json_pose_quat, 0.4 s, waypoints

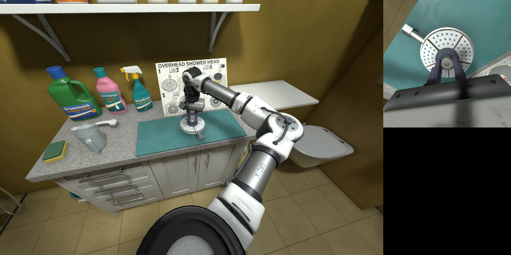R 766 -12 63, -1 -1 -100, 28 96 -1, 27. Camera 252 -1 501, 72 -1 -70, -1 -100 0
{"arm": {"position": [0.766, -0.012, 0.063], "rotation": [0.003, -0.142, -0.990, 0.005], "gripper": 0.027}}

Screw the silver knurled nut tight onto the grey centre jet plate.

{"arm": {"rotation": [-0.001, -0.568, -0.823, 0.006], "gripper": 0.000}}
